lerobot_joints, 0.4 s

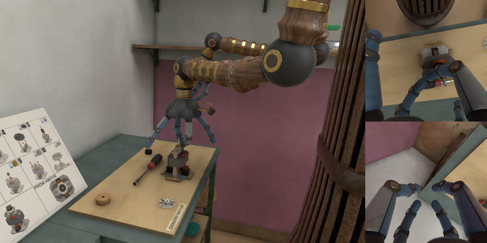R joints -47 -24 51 115 8 -77 -75, 524 -427 247, 39 -16 -91, 23 97 -7, 44, tips 0 -32 179, 32 0 179, 0 31 179, -31 0 179. L joints -20 4 -22 85 1 -89 -13, 453 -76 121, 0 0 -100, -58 82 0, 6, tips 0 13 161, 129 0 170, 0 -12 161, -128 0 171. Torso joints 777. Base. Camera 200 815 471, 26 -93 -27, -96 -29 4
{"right_j1.pos": -47.1, "right_j2.pos": -23.7, "right_j3.pos": 51.3, "right_j4.pos": 115.5, "right_j5.pos": 8.4, "right_j6.pos": -76.7, "right_j7.pos": -75.5, "right_grip.pos": 22, "right_thumb_x.pos": 0.0, "right_thumb_y.pos": -32.1, "right_thumb_z.pos": 178.7, "right_index_x.pos": 31.9, "right_index_y.pos": -0.1, "right_index_z.pos": 179.0, "right_middle_x.pos": 0.3, "right_middle_y.pos": 31.4, "right_middle_z.pos": 178.8, "right_ring_x.pos": -31.2, "right_ring_y.pos": -0.3, "right_ring_z.pos": 179.3, "left_j1.pos": -20.5, "left_j2.pos": 4.4, "left_j3.pos": -21.8, "left_j4.pos": 85.2, "left_j5.pos": 1.3, "left_j6.pos": -89.1, "left_j7.pos": -12.5, "left_grip.pos": 3, "left_thumb_x.pos": 0.0, "left_thumb_y.pos": 12.9, "left_thumb_z.pos": 161.4, "left_index_x.pos": 128.8, "left_index_y.pos": 0.1, "left_index_z.pos": 170.3, "left_middle_x.pos": -0.2, "left_middle_y.pos": -12.5, "left_middle_z.pos": 161.2, "left_ring_x.pos": -128.4, "left_ring_y.pos": -0.2, "left_ring_z.pos": 170.7, "t1.pos": 776.7, "forward.pos": 0.0, "left.pos": 0.0, "turn_left.pos": 0.0}

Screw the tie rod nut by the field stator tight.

{"right_j1.pos": -47.1, "right_j2.pos": -23.7, "right_j3.pos": 51.3, "right_j4.pos": 115.5, "right_j5.pos": 8.4, "right_j6.pos": -76.7, "right_j7.pos": -75.5, "right_grip.pos": 23, "right_thumb_x.pos": 0.0, "right_thumb_y.pos": -31.9, "right_thumb_z.pos": 179.1, "right_index_x.pos": 32.1, "right_index_y.pos": -0.1, "right_index_z.pos": 178.9, "right_middle_x.pos": 0.3, "right_middle_y.pos": 31.8, "right_middle_z.pos": 179.1, "right_ring_x.pos": -31.3, "right_ring_y.pos": -0.3, "right_ring_z.pos": 179.2, "left_j1.pos": -22.3, "left_j2.pos": 4.4, "left_j3.pos": -19.7, "left_j4.pos": 85.0, "left_j5.pos": 1.3, "left_j6.pos": -88.9, "left_j7.pos": 29.4, "left_grip.pos": 6, "left_thumb_x.pos": 0.0, "left_thumb_y.pos": 15.6, "left_thumb_z.pos": 161.5, "left_index_x.pos": 128.5, "left_index_y.pos": 0.1, "left_index_z.pos": 170.5, "left_middle_x.pos": -0.3, "left_middle_y.pos": -14.4, "left_middle_z.pos": 161.2, "left_ring_x.pos": -128.9, "left_ring_y.pos": -0.2, "left_ring_z.pos": 170.0, "t1.pos": 776.7, "forward.pos": -0.1, "left.pos": 0.0, "turn_left.pos": 0.0}
